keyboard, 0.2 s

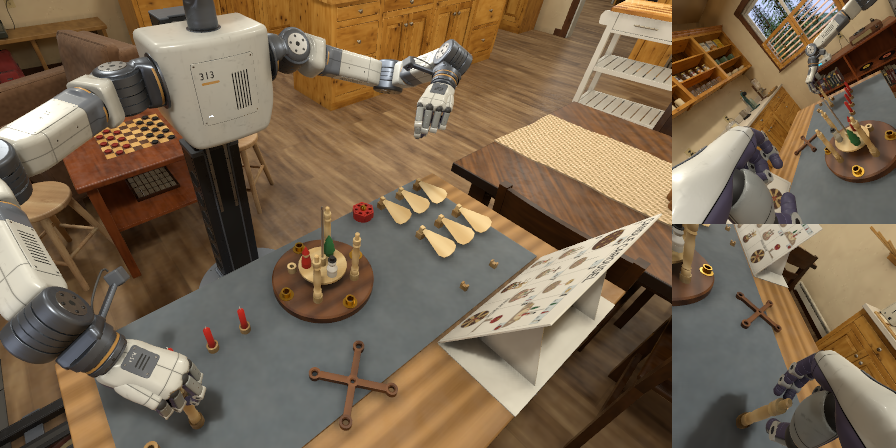R -242 606 259, 0 100 0, 99 0 -13, 26, tips 15 26 125, 24 67 126, 7 67 126, -10 41 66, -21 39 60. L 206 456 796, -17 91 -37, 37 41 83, 18, tips 17 -24 107, 17 -70 108, 7 -44 74, -10 -40 66, -21 -39 59. Base. Camera 746, 1 68 74, 100 -2 0

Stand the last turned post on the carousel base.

R> x10 thumb 0 3 0 index 0 -4 0 middle 0 -3 0
